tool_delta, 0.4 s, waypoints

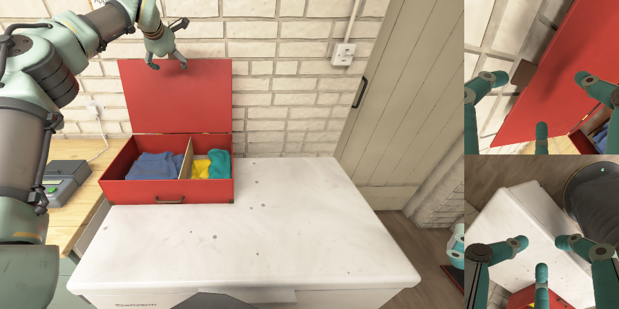R 324 268 108, 0 99 15, -95 4 -31, 40, tips 0 -28 147, 24 14 146, -24 14 147. L -215 139 754, -2 62 79, 87 39 -29, 93, tips 0 54 147, 47 -27 147, -47 -27 147. Base. Head 20 36. Camera 547, 0 59 81, 100 0 0

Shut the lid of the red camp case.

R500500500500500500501t500501500i500501500m500500500 L509495522500500500501t500500500i500500500m500500500 B500500500
